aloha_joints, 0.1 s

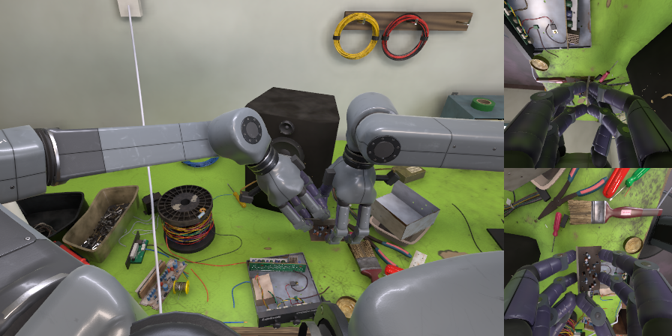R joints 85 37 -90 120 87 -85 -103, 513 10 115, -2 8 -100, -99 -11 1, 33, tips 22 -26 175, 22 27 175, -22 26 175, -22 -27 175. L joints 105 65 -119 113 -59 46 36, 526 59 145, 6 -61 -79, 99 10 0, 2, tips 22 9 175, 22 -11 176, -22 -9 175, -22 8 175. Torso joints 566. Camera 13 193 643, 81 0 -59, 1 -100 1
[1.824, 1.131, -2.078, 1.973, -1.032, 0.799, 0.628, 0.01, 0.022, 0.009, 0.175, 0.022, -0.011, 0.176, -0.022, -0.009, 0.175, -0.022, 0.008, 0.175, 1.479, 0.648, -1.569, 2.100, 1.512, -1.481, -1.805, 0.22, 0.022, -0.026, 0.175, 0.022, 0.027, 0.175, -0.022, 0.026, 0.175, -0.022, -0.027, 0.175, 0.566]

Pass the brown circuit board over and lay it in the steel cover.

[1.823, 1.130, -2.078, 1.973, -1.031, 0.798, 0.627, 0.06, 0.022, 0.014, 0.175, 0.022, -0.015, 0.176, -0.022, -0.014, 0.175, -0.022, 0.014, 0.175, 1.479, 0.648, -1.569, 2.101, 1.511, -1.481, -1.805, 0.12, 0.022, -0.011, 0.170, 0.022, 0.004, 0.166, -0.022, 0.005, 0.167, -0.022, -0.003, 0.166, 0.566]
